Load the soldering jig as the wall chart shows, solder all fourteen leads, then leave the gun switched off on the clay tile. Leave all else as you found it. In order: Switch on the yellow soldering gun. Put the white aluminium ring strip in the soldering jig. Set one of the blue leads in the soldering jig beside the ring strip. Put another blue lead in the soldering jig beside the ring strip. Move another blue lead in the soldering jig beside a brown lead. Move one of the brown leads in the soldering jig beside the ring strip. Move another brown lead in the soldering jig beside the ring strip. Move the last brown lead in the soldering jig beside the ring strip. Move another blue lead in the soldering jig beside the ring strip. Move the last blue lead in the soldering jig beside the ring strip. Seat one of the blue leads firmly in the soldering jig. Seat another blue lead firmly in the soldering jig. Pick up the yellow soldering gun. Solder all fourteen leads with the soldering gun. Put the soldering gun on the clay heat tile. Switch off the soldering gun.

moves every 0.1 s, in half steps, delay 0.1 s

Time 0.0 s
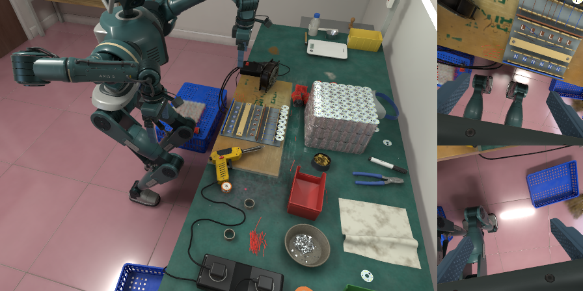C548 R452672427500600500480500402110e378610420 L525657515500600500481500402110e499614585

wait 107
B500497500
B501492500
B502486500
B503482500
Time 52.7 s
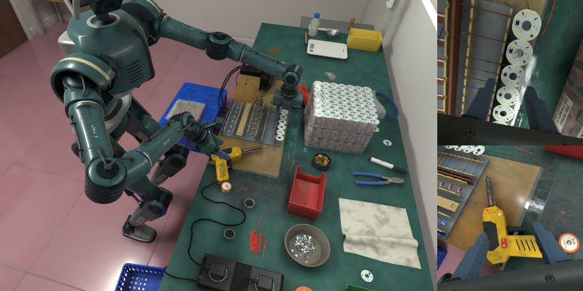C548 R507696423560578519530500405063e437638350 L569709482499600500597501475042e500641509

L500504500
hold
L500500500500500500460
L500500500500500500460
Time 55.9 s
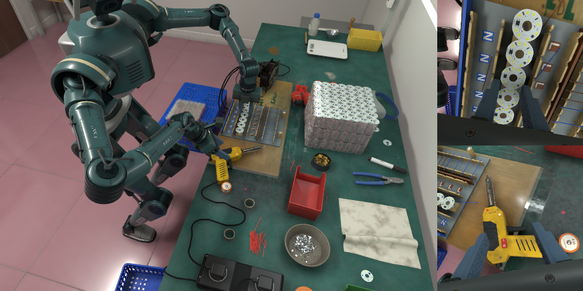C548 R507696423560578519530500405063e437638350 L531710493501600500597499475030e500636559

L501518498
L500514500
L500512500
L500508500
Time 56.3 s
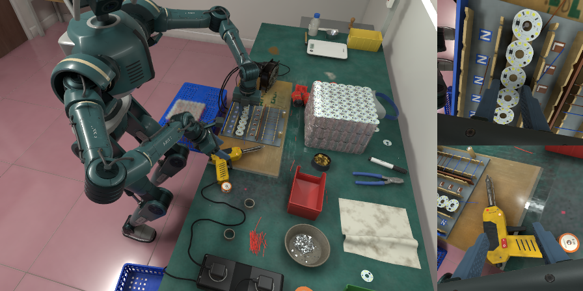C548 R507696423560578519530500405063e437638350 L531714493501600500597500475030e500638558

hold
L500504500500500500510
L500504500500500500504
L500502500
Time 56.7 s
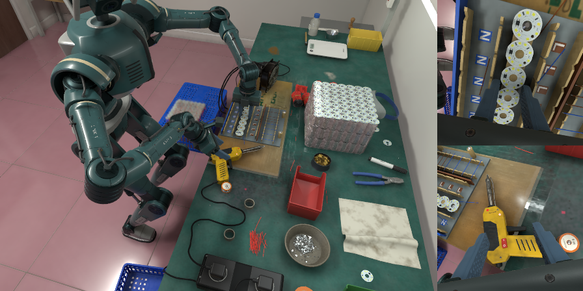C548 R507696423560578519530500405063e437638350 L531714493501600500597499475033e500638558

L498492499
L496478499
L493458495500502500500
L483452483500506500500
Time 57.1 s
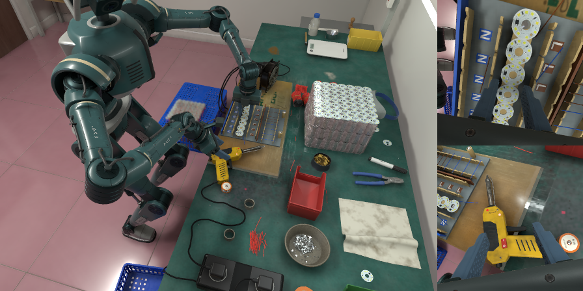C548 R507696423560578519530500405063e437638350 L531712493501600500597499475033e500637558

L466466461502514501500
L452488442502522501474e512490464
L445498433499524502500e513498451
L446502435499524502500e511504451
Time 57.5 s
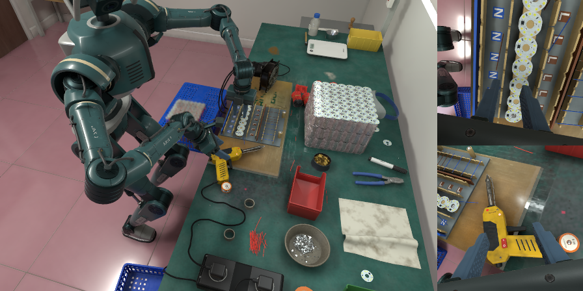C548 R507696423560578519530500405063e437638350 L523706484501600501593499464025e502634554

L453512445500520500500e509506456
L463522457500516500500
L475518471500512500500
L485514483
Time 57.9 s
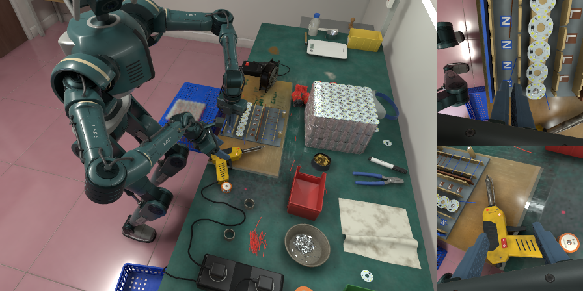C548 R507696423560578519530500405063e437638350 L514708472501600501587500451005e504636545

hold
hold
hold
hold
